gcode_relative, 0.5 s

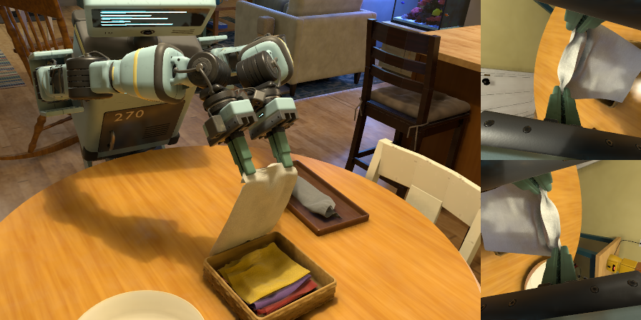R 787 -40 282, 69 5 -72, 71 17 69, 2. L 774 59 267, 70 -6 -71, -71 -17 -68, 3. Base. Camera 1450 -469 717, -75 47 -47, 51 86 5

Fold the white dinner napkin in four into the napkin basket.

T1 G91 G1 X19.5 Y1.5 Z-13.4 A0.9 B-5.6 C0.8 S3.2
T2 G91 G1 X19.2 Y1.3 Z-13.0 A0.6 B-5.4 C0.9 S3.3
